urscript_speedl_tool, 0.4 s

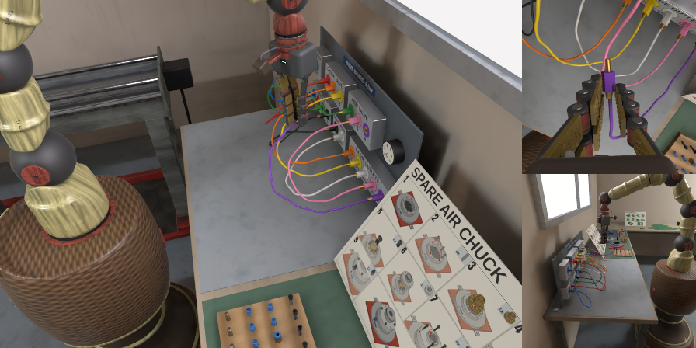R 42 487 739, 5 100 6, 67 1 -75, 14. Base. Camera 1506, -6 66 75, 100 9 0

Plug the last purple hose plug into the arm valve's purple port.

speedl(in_tool([0.078, 0.106, 0.018, -0.07, -0.01, 0.70]), a=5)
rq_move(255)
set_base([0.000, 0.000, 0.000])
